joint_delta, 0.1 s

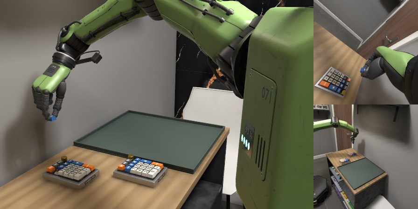R joints -46 120 62 59 70, 500 -518 205, 11 -8 -99, 52 85 -1, 2, tips 15 35 125, 16 60 126, 6 44 66, -10 42 58. Torso joints 656. Base. Camera 261 321 500, -6 -95 -31, -100 6 1

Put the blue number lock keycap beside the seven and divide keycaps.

R501500498503501498t501508498i501492498m500500500r500500500 T495 B500500500
